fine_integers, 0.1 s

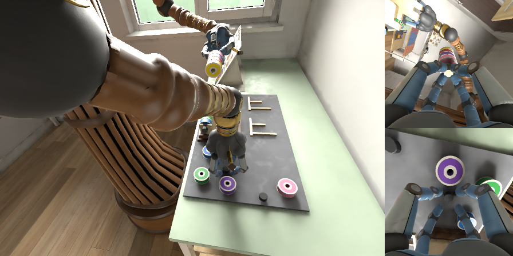R 478 -275 39, 0 0 -100, -79 62 0, 48, tips 0 -34 179, 34 0 179, 0 34 179, -34 0 178. L 440 36 336, -5 -100 0, 96 -5 26, 16, tips 0 17 179, 18 0 178, 0 -18 179, -18 0 179. Base. Camera 470 -690 602, -17 73 -66, 99 13 -11
47818,-27509,3904,-13753,28243,38,4784,0,-3351,17857,3416,44,17851,11,3393,17861,-3402,-41,17841,44027,3632,33644,13515,9797,-10531,1557,0,1686,17875,1839,-15,17848,4,-1831,17894,-1772,-19,17928,0,0,0

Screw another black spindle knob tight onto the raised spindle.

47812,-27518,3037,-13737,28221,14,4723,0,-3251,17857,3316,44,17851,11,3293,17861,-3302,-41,17841,44001,3637,33646,13484,9758,-10528,23,200,181,16986,712,-110,17255,-16,376,16593,-441,-100,17211,3,-17,-2
